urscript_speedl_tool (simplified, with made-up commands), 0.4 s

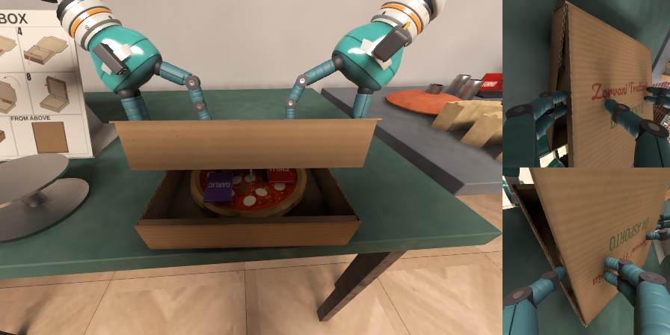R 98 126 276, -56 82 -9, -80 -51 31, 55, tips 0 -38 146, 12 34 146, -12 34 146. L -110 130 275, 56 82 -7, 82 -54 18, 54, tips 0 36 145, 12 -35 146, -12 -35 147. Base. Head -1 38. Camera 233, 0 62 79, 100 0 0

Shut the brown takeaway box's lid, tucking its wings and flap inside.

right: speedl(in_tool([-0.006, -0.024, -0.035, 0.00, 0.00, 0.00]), a=5)
right: rq_move(146)
right: set_thumb([0.000, 0.000, 0.000])
right: set_index([0.000, 0.006, 0.000])
right: set_middle([0.000, 0.000, 0.000])
left: speedl(in_tool([-0.068, -0.041, -0.048, 0.18, 0.04, -0.11]), a=5)
left: rq_move(147)
left: set_thumb([0.000, 0.000, 0.000])
left: set_index([0.000, 0.000, 0.000])
left: set_middle([0.000, -0.004, -0.001])
set_base([0.000, 0.000, 0.000])
set_head([0.00, 0.00])
